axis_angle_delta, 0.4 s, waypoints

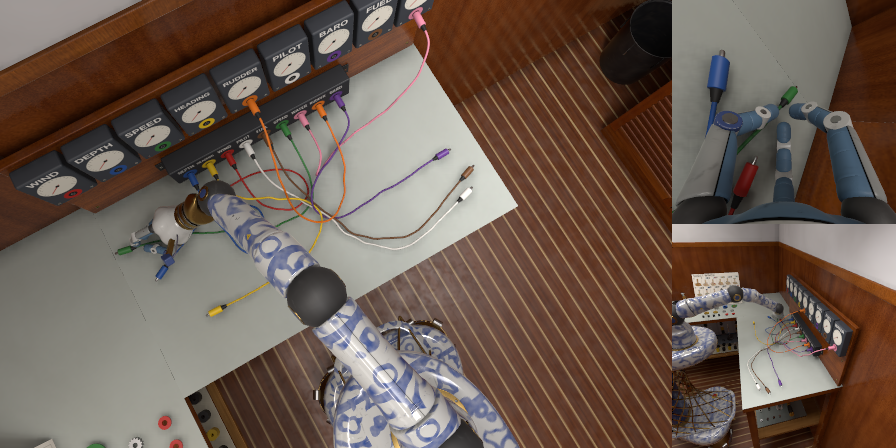R 700 344 884, 16 80 -58, 90 12 42, 15, tips 0 -16 146, 14 7 146, -14 8 146. Base. Camera 342 50 2018, 16 -9 -98, -50 -87 0

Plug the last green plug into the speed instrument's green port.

position: 0.3 1.8 -1.7; rotation: -0.01 -0.26 -0.97 0.3; gripper: 1.6; index: 0.0 0.0 0.0; middle: -0.1 0.1 0.0
base: 0.0 0.0 0.0
